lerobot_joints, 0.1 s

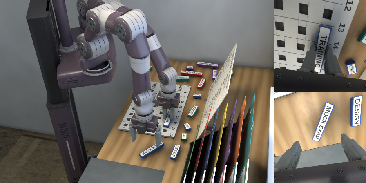R joints 56 34 36 111 12 -1 51, 217 -423 78, 0 0 -100, 87 -49 -1, 94. L joints -55 77 8 58 0 37 -60, 350 -227 18, -1 0 -100, 90 -43 -1, 24. Torso joints 810. Base. Camera 115 -1491 1106, 6 81 -59, 99 -14 -8
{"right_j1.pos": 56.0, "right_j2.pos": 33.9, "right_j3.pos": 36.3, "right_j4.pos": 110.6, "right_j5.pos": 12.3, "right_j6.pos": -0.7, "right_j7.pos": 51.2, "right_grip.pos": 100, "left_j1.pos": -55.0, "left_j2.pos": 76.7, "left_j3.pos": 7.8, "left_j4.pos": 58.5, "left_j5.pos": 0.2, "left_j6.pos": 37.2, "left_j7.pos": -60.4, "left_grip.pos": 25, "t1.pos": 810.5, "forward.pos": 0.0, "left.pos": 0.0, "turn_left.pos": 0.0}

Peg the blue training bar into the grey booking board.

{"right_j1.pos": 56.0, "right_j2.pos": 33.9, "right_j3.pos": 36.3, "right_j4.pos": 110.6, "right_j5.pos": 12.3, "right_j6.pos": -0.7, "right_j7.pos": 51.2, "right_grip.pos": 100, "left_j1.pos": -55.1, "left_j2.pos": 76.9, "left_j3.pos": 7.7, "left_j4.pos": 58.3, "left_j5.pos": 0.2, "left_j6.pos": 37.5, "left_j7.pos": -60.4, "left_grip.pos": 37, "t1.pos": 810.5, "forward.pos": 0.0, "left.pos": 0.0, "turn_left.pos": 0.0}
